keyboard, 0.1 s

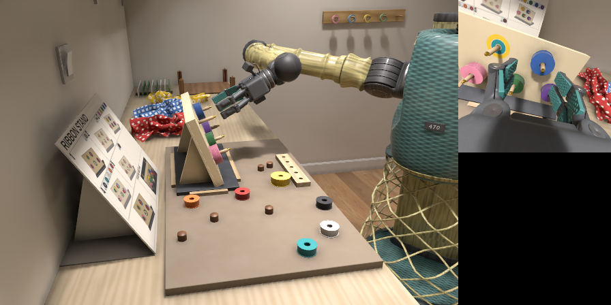R -30 282 1080, -87 47 -14, -17 -1 99, 72. Base. Camera 1262, -1 37 93, 100 2 0

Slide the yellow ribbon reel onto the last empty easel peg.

> d14 f4 s9 l4
